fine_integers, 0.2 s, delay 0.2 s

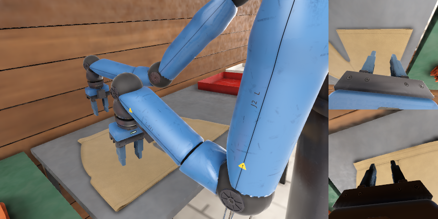R 641 -406 111, 6 -10 -99, -67 -74 3, 42. L 397 -24 111, 15 -19 -97, 75 66 -1, 42. Base. Camera 208 500 458, 14 -92 -36, -99 -11 -8
64140,-40603,11116,28668,-10966,1320,4218,39720,-2379,11145,12086,26555,-1607,4204,0,0,0

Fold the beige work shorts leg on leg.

64093,-40594,11157,28667,-10966,1333,4218,39690,-2359,11162,12082,26548,-1604,4204,3976,4675,774
